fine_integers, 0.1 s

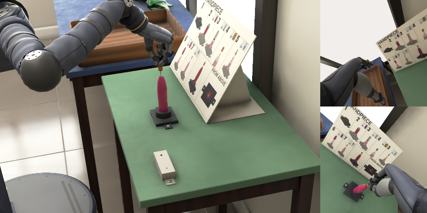R 449 -380 197, 0 0 -100, 100 -9 0, 0, tips 16 41 124, 24 48 125, 7 48 125, -10 41 61, -22 40 55. L 507 -23 334, 0 0 -100, -100 0 0, 96, tips 15 12 123, 21 -106 124, 4 -106 125, -13 -107 122, -28 -104 102. Base. Camera -37 -1609 822, 31 80 -51, 92 -39 -6
44885,-37989,19675,-23216,-21154,-60,0,1571,4101,12399,2443,4784,12494,658,4785,12484,-1001,4107,6076,-2169,3976,5515,50702,-2258,33423,-22218,22207,-11,9600,1508,1199,12309,2108,-10568,12423,399,-10622,12529,-1253,-10688,12155,-2814,-10439,10221,0,0,0

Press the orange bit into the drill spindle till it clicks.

44864,-38026,18679,-23182,-21131,26,0,1575,4797,12197,2292,4425,12400,612,4447,12313,-1012,4107,6079,-2132,3977,5524,50795,-2336,33382,-22219,22207,6,9600,1508,1198,12309,2108,-10568,12423,399,-10622,12529,-1253,-10688,12155,-2814,-10439,10221,3,1,1
